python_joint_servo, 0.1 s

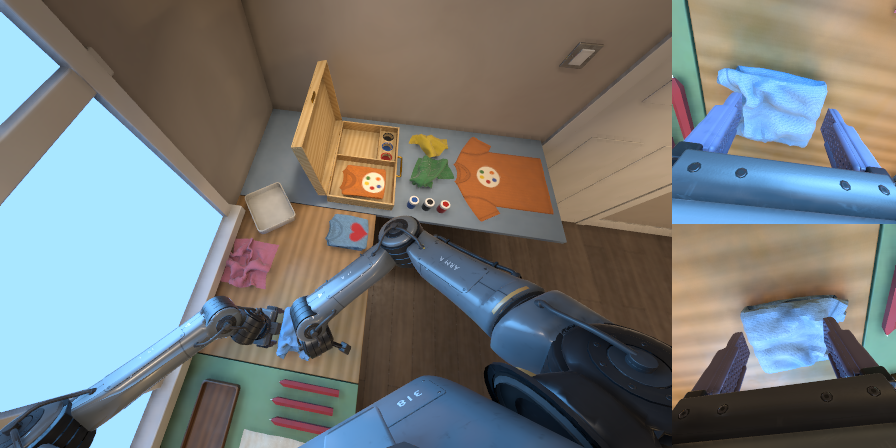R joints 52 3 -110 98 -67 -44 125, 207 53 117, 5 8 -100, -83 56 0, 80. L joints 49 43 -96 108 -61 -32 21, 284 168 117, -6 -9 -99, 83 -56 0, 86. Torso joints 621. Base. Head -25 67. Camera 213 -24 950, 36 -17 -92, -42 -91 0
right.servo_j([0.901, 0.056, -1.915, 1.702, -1.176, -0.772, 2.184])
right.gripper.move(0.080)
left.servo_j([0.858, 0.756, -1.675, 1.883, -1.060, -0.564, 0.367])
left.gripper.move(0.086)
torso.move(0.621)
base.move(0.000, 0.000, 0.000)
head.move(-0.429, 1.162)

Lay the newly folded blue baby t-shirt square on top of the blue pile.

right.servo_j([0.900, 0.075, -1.924, 1.666, -1.122, -0.755, 2.114])
right.gripper.move(0.069)
left.servo_j([0.852, 0.712, -1.677, 1.821, -1.048, -0.564, 0.348])
left.gripper.move(0.069)
